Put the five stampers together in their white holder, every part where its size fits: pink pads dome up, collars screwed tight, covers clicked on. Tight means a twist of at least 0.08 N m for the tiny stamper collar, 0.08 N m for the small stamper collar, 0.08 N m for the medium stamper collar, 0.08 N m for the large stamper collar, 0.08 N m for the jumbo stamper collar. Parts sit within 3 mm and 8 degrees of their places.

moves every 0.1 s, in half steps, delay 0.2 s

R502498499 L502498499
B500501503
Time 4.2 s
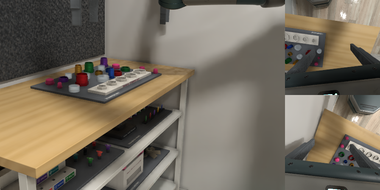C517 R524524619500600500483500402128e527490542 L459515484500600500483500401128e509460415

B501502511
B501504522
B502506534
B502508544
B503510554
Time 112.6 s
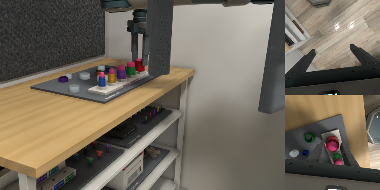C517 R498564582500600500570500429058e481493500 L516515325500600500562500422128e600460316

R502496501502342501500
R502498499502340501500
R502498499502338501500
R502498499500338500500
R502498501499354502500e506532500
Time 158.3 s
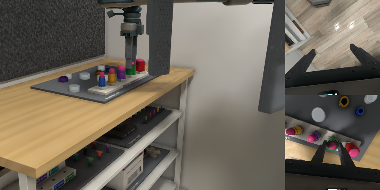C517 R489564565500600500537500593042e482489482 L516515325500600500562500422128e600460316

R502498501500654500500
R502498499500654500500
R502498499500656500500
R502498499500656500500
R502498499500656500500
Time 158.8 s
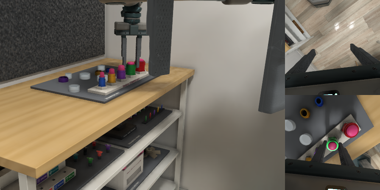C517 R489564565500600500599500516042e481487482 L516515325500600500562500422128e600460316

R502498499498656499500
R502498499498656499500
R502498499498656499500
R502498499498654499500
R502498499498654499500
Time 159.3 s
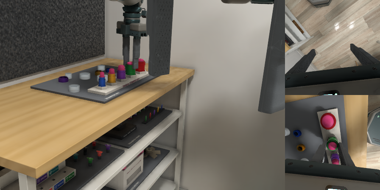C517 R489564565500600500564500423042e481483482 L516515325500600500562500422128e600460316

R502498499498656499500
R502498499498656499500
R502498499499646502500
R502498499499624502500
R502498499499594502500
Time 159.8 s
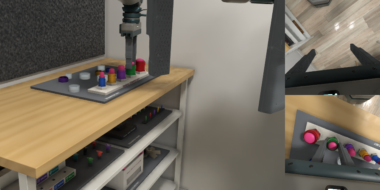C517 R489564565500600500466500406042e481481482 L516515325500600500562500422128e600460316

R502498499499558502500
hold
hold
hold
hold
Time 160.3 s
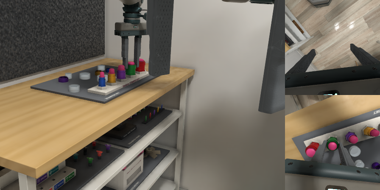C517 R489564565500600500419500441043e481480483 L516515325500600500562500422128e600460316

R502498499498502499500
hold
hold
hold
R502498501500502500514
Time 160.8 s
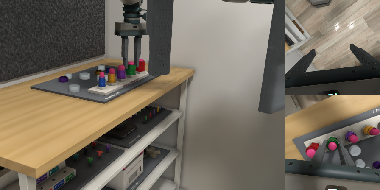C517 R489564565500600500418500442042e481480483 L516515325500600500562500422128e600460316

hold
hold
hold
R504492501
R502480499
R502462499
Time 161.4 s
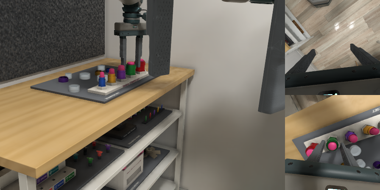C517 R489564565500600500418500443056e481480483 L516515325500600500562500422128e600460316

R502442499
R492434498500492500500
R469444492500474500500
R436462483500450500500
R401480476500426500500
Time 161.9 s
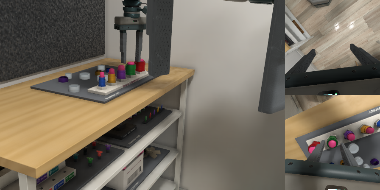C517 R489557565500600500418500443056e481476482 L516515325500600500562500422128e600460316

R376494469500408500500
R358502464499396502500
R351508460499390502497
R349512460499388502500
R349516460501386502500
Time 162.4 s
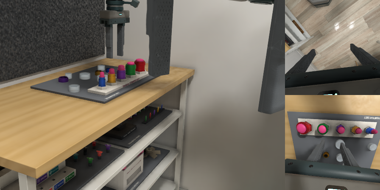C517 R471553560501600500453500412056e482474478 L516515325500600500562500422128e600460316

R349524462499388504500
R355530463499392504500
R364538466499400504500
R388546470499416504500
R419554478499440504500
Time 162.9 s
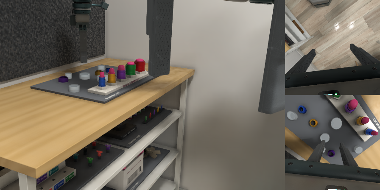C517 R442557553501600500525499403053e482477480 L516515325500600500562500422128e600460316

R450554487501462504500
R477546494
R492532498
R500518500
hold
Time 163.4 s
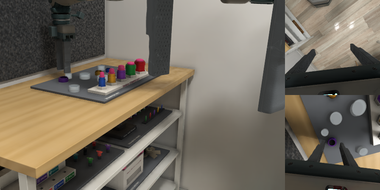C517 R426567549501600500561500421053e481484486 L516515325500600500562500422128e600460316

hold
hold
hold
R502504499
R502510499
R502520499
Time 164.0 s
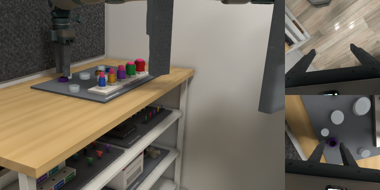C517 R425570549500600500562500422053e481486486 L516515325500600500562500422128e600460316

R502524501
R502524501
R502518501
hold
R504504499
